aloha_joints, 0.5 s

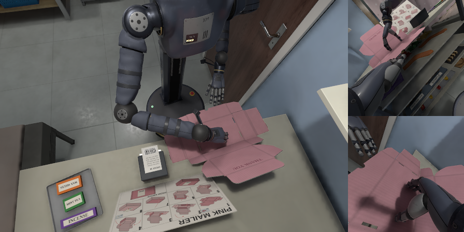R joints 47 29 -70 93 72 -55 -32, 470 -11 844, 0 1 -100, 13 99 1, 88, tips 15 0 126, 21 100 125, 4 105 126, -12 101 122, -28 100 105. L joints -55 19 -13 122 30 -9 -33, 212 128 765, 30 -17 -94, -83 45 -34, 28, tips 55 -104 74, 26 -140 101, 4 -153 102, -17 -145 97, -39 -121 88. Torso joints 758. Base. Camera 634 -320 1739, -35 17 -92, 36 93 4
[-0.959, 0.331, -0.231, 2.128, 0.526, -0.162, -0.575, 0.29, 0.055, -0.104, 0.074, 0.026, -0.140, 0.101, 0.004, -0.153, 0.102, -0.017, -0.145, 0.097, -0.039, -0.121, 0.088, 0.816, 0.511, -1.216, 1.622, 1.254, -0.965, -0.550, 0.91, 0.015, 0.000, 0.126, 0.021, 0.100, 0.125, 0.004, 0.105, 0.126, -0.012, 0.101, 0.122, -0.028, 0.100, 0.105, 0.758, 0.000, 0.000, 0.000]

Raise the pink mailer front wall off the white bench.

[-0.915, 0.363, -0.229, 2.122, 0.544, -0.190, -0.558, 0.29, 0.056, -0.104, 0.074, 0.027, -0.143, 0.097, 0.004, -0.153, 0.103, -0.018, -0.144, 0.097, -0.040, -0.122, 0.086, 0.824, 0.512, -1.216, 1.628, 1.263, -0.976, -0.559, 0.96, 0.015, -0.006, 0.125, 0.021, 0.101, 0.125, 0.004, 0.100, 0.125, -0.012, 0.101, 0.122, -0.028, 0.100, 0.105, 0.759, 0.000, 0.000, 0.000]
